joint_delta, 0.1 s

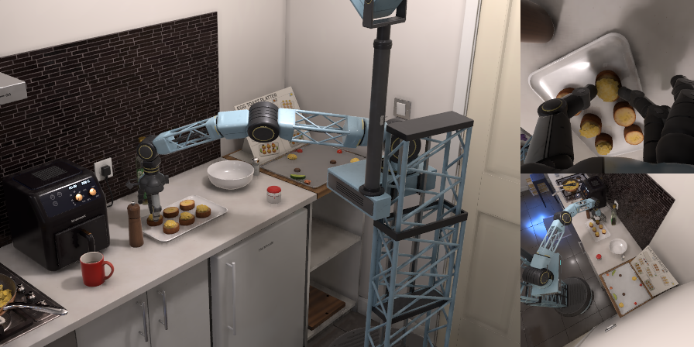R joints -67 76 -30 41 31 67 54, 567 781 56, 1 1 -100, 99 -13 1, 36, tips 0 -30 176, 30 110 167, 0 29 178, -30 110 168. Torso joints 654. Camera -1778 1578 1354, 80 -43 -42, -48 -88 0

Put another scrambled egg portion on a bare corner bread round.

R501502501498500500500485t500504499i500500500m500495499r500500500
